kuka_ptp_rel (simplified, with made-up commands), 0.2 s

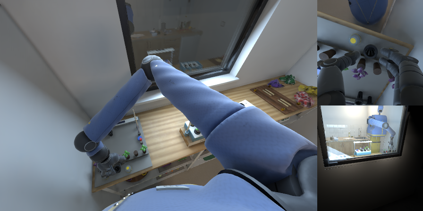R joints 86 -11 -117 115 -68 -15 102, 374 213 93, 0 -1 -100, -38 93 -1, 55, tips 0 -39 176, 15 38 178, -15 38 178. Torso joints 930. Base. Camera 135 -17 885, 66 -14 -74, -21 -98 0

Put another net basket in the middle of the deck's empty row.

PTP_REL {A1 -0.19, A2 0.00, A3 -0.18, A4 -0.07, A5 0.08, A6 -0.20, A7 -0.07}
GRIP(54.6)
